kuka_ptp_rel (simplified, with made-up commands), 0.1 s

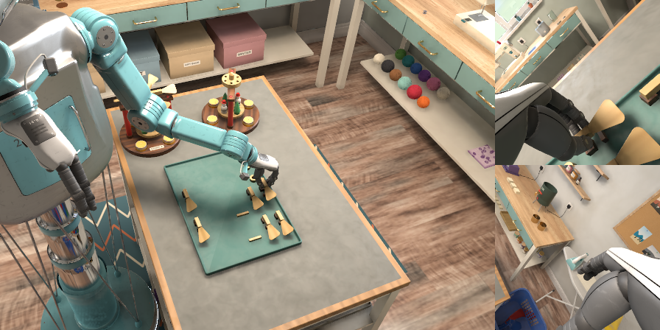R joints 112 29 -68 102 78 -109 73, 440 -115 614, 0 0 -100, 100 -8 0, 96, tips 15 -12 123, 21 106 124, 4 106 125. L joints 6 15 18 79 -15 -63 50, 399 511 55, 0 0 -100, -46 -89 0, 8, tips 15 -35 124, 23 -58 126, 6 -58 125. Torso joints 558. Base. Camera 966 -324 1208, -42 54 -73, 76 65 4

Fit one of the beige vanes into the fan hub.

L: PTP_REL {A1 -2.96, A2 1.01, A3 1.84, A4 4.71, A5 2.78, A6 -1.88, A7 -2.08}
L: GRIP(0.0)
